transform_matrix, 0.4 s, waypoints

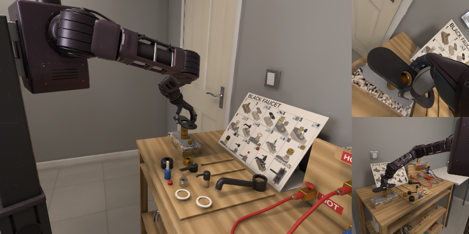R 566 -35 135, -1 0 -100, 94 -35 -1, 58, tips 12 5 105, 18 76 105, 3 76 105, -10 76 102, -23 72 91. Base. Camera -127 -720 474, 64 70 -31, 74 -67 3
matrix: 0.352 0.936 -0.007 0.566 0.936 -0.352 -0.003 -0.035 -0.005 -0.005 -1.000 0.135; gripper: 0.058; thumb: 0.012 0.005 0.105; index: 0.018 0.076 0.105; middle: 0.003 0.076 0.105; ring: -0.010 0.076 0.102; little: -0.023 0.072 0.091
base: 0.000 0.000 0.000

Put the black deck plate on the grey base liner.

matrix: 0.360 0.933 -0.005 0.566 0.933 -0.360 0.012 -0.035 0.009 -0.009 -1.000 0.116; gripper: 0.044; thumb: 0.012 0.034 0.100; index: 0.017 0.060 0.104; middle: 0.003 0.067 0.104; ring: -0.010 0.071 0.102
